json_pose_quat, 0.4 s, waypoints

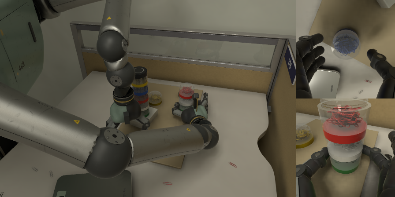R 620 105 39, -7 98 -19, 99 9 7, 51, tips 0 -36 144, 23 78 145, 0 33 147, -23 77 145. L 401 -80 63, 0 1 -100, 99 13 0, 77, tips 0 48 145, 23 -46 147, 0 -46 147, -23 -46 146. Base. Camera 468 -632 609, 0 81 -59, 100 -4 -5
{"right": {"position": [0.620, 0.105, 0.039], "rotation": [0.451, -0.506, -0.584, -0.447], "gripper": 0.051, "thumb": [0.000, -0.036, 0.144], "index": [0.023, 0.078, 0.145], "middle": [0.000, 0.033, 0.147], "ring": [-0.023, 0.077, 0.145]}, "left": {"position": [0.401, -0.080, 0.063], "rotation": [0.003, -0.661, -0.750, -0.002], "gripper": 0.077, "thumb": [0.000, 0.048, 0.145], "index": [0.023, -0.046, 0.147], "middle": [0.000, -0.046, 0.147], "ring": [-0.023, -0.046, 0.146]}, "base": [0.000, 0.000, 0.000]}

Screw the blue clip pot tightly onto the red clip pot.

{"right": {"position": [0.620, 0.105, 0.038], "gripper": 0.036, "thumb": [0.000, -0.006, 0.135], "middle": [0.000, -0.013, 0.127], "ring": [-0.023, 0.078, 0.145]}, "left": {"position": [0.401, -0.080, 0.043], "rotation": [0.001, -0.661, -0.750, -0.002], "gripper": 0.076, "index": [0.023, -0.045, 0.146]}}
